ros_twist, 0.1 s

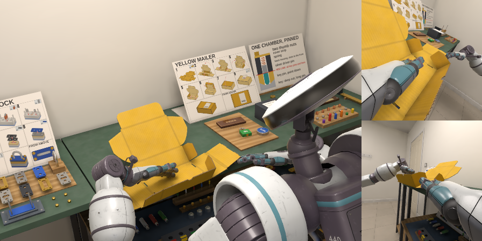R 595 -235 828, -13 68 -72, 59 64 49, 34, tips 73 128 92, 38 177 119, 6 188 126. L 632 146 902, -56 -50 -66, -74 67 11, 35, tips 73 -128 91, 37 -177 119, 6 -189 126. Base. Camera -561 690 1849, 80 -40 -45, -47 -88 -5

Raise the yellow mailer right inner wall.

right_twist: {linear: {x: 0.032, y: 0.056, z: 0.198}, angular: {x: -0.28, y: -0.14, z: 0.15}}
right_gripper: {position: 0.034}
right_thumb: {thumb_x: 0.000, thumb_y: 0.000, thumb_z: 0.000}
right_index: {index_x: 0.000, index_y: 0.000, index_z: 0.000}
right_middle: {middle_x: 0.000, middle_y: 0.000, middle_z: 0.000}
left_twist: {linear: {x: 0.000, y: 0.000, z: 0.000}, angular: {x: 0.00, y: 0.00, z: 0.00}}
left_gripper: {position: 0.031}
left_thumb: {thumb_x: 0.000, thumb_y: 0.000, thumb_z: 0.000}
left_index: {index_x: 0.000, index_y: 0.000, index_z: 0.000}
left_middle: {middle_x: 0.000, middle_y: 0.000, middle_z: 0.000}
cmd_vel: {linear: {x: 0.000, y: 0.000}, angular: {z: 0.00}}
